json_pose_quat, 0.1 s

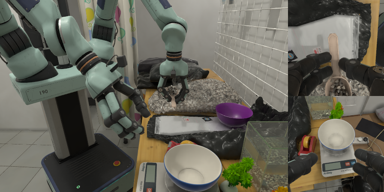R 703 -73 216, 54 34 -77, 53 -85 0, 70, tips 0 -47 177, 15 45 178, -15 45 178. L 556 242 133, -7 7 -100, -74 -67 0, 10, tips 0 16 176, 15 -18 177, -15 -17 178. Camera 1035 -335 465, -70 60 -39, 66 75 -5
{"right": {"position": [0.703, -0.073, 0.216], "rotation": [0.095, -0.904, -0.256, -0.328], "gripper": 0.070, "thumb": [0.000, -0.047, 0.177], "index": [0.015, 0.045, 0.178], "middle": [-0.015, 0.045, 0.178]}, "left": {"position": [0.556, 0.242, 0.133], "rotation": [0.019, -0.913, 0.405, 0.046], "gripper": 0.010, "thumb": [0.000, 0.016, 0.176], "index": [0.015, -0.018, 0.177], "middle": [-0.015, -0.017, 0.178]}}

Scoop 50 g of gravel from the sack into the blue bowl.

{"right": {"thumb": [0.000, -0.047, 0.176], "index": [0.015, 0.046, 0.178], "middle": [-0.015, 0.046, 0.178]}, "left": {"position": [0.597, 0.213, 0.140], "rotation": [0.015, -0.905, 0.424, 0.032], "gripper": 0.000, "thumb": [0.000, -0.011, 0.161], "index": [0.015, 0.004, 0.168], "middle": [-0.015, 0.008, 0.167]}}
